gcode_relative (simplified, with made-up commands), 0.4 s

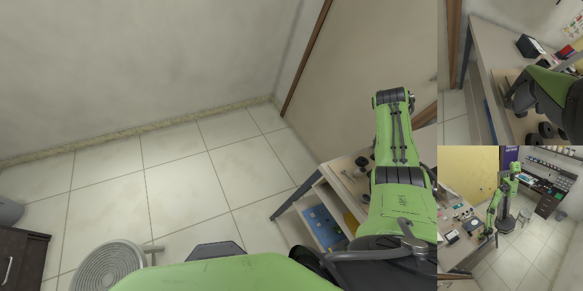R 434 -654 30, 0 0 -100, -53 -85 0, 2, tips 15 34 124, 16 58 125, 6 44 69, -10 41 60. Base. Camera 122 -8 574, 57 -6 -82, -11 -99 0

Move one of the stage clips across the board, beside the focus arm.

G91 G1 X18.1 Y16.6 Z37.7 A-1.9 B-0.5 C6.6 S0.0
